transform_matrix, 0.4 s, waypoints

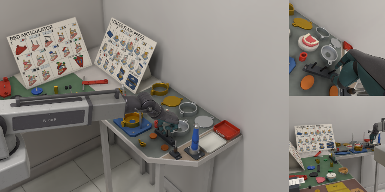R 738 -135 900, 1 0 -100, 98 -20 0, 6, tips 15 29 122, 15 65 123, 6 36 87, -9 31 78, -18 32 70. Base. Camera -88 -1186 2029, 45 68 -57, 83 -56 -1
matrix: 0.200 0.980 0.006 0.738 0.980 -0.200 0.003 -0.135 0.004 0.005 -1.000 0.900; gripper: 0.006; thumb: 0.015 0.029 0.122; index: 0.015 0.065 0.123; middle: 0.006 0.036 0.087; ring: -0.009 0.031 0.078; little: -0.018 0.032 0.070
base: 0.000 0.000 0.000

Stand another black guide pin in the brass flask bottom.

gripper: 0.000; thumb: 0.021 0.039 0.123; index: 0.020 0.055 0.122; ring: -0.009 0.031 0.077; little: -0.017 0.033 0.071
